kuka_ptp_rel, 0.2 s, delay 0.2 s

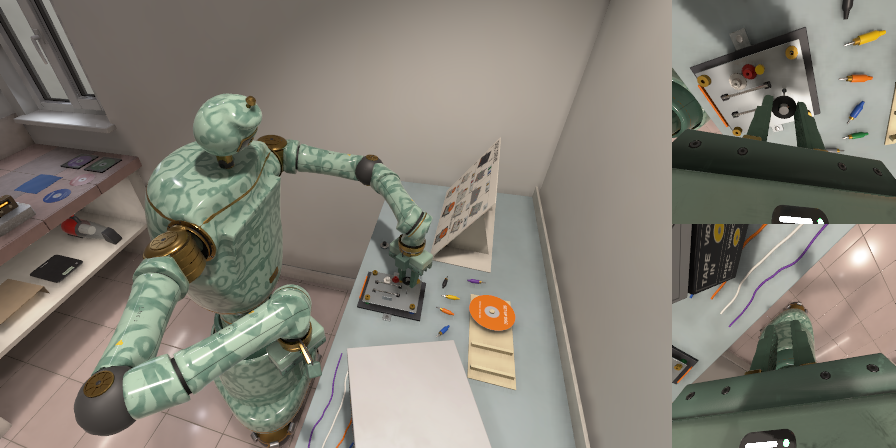R joints 111 73 -98 129 -121 108 51, 389 -310 134, 0 1 -100, -50 -86 0, 18. L joints 92 13 -83 74 118 -113 -23, 562 51 84, 0 0 -100, 87 -50 0, 28. Torso joints 270. Base. Camera 617 -654 857, -27 73 -63, 95 31 -5

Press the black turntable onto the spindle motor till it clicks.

L: PTP_REL {A1 -0.43, A2 -0.12, A3 0.00, A4 -0.31, A5 -0.59, A6 0.37, A7 -0.40}
L: GRIP(18.2)
